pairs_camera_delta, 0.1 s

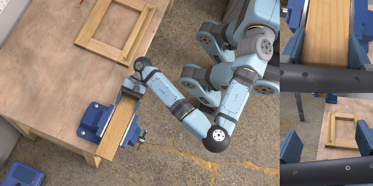R 187 -688 1468, -33 91 -27, -89 -39 -22, 94. L -52 48 1375, -37 90 23, -92 -39 5, 70. Camera 1442, 9 -33 -94

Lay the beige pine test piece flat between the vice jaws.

R: position x=+0 y=+0 z=+0 | L: position x=-2 y=+7 z=+21 rotation rx=-0.4 ry=-0.2 rz=+0.0 grip=-10
